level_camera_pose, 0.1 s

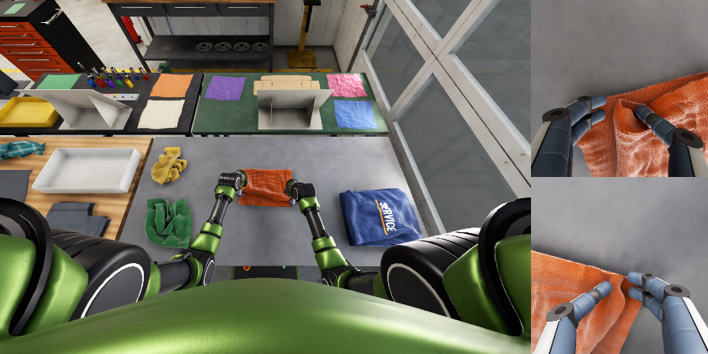R 133 923 364, 0 100 0, 34 0 -94, 21, tips 0 -19 145, 12 19 146, -12 19 146. L -127 921 413, 0 100 0, 31 0 95, 40, tips 0 31 145, 12 -26 147, -12 -26 147. Base. Head 0 62. Camera 1747, 0 88 47, 100 0 0
R533731341500600500534500406021t500500500i500500500m500500500 L468730353500600500531500595040t500500500i500500500m500500500 B500500500 E500500

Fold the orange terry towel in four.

R534731340500600500534500406035t500493500i500506501m500505500 L468730352500600500531500595062t500509500i500488500m500488500 E501500
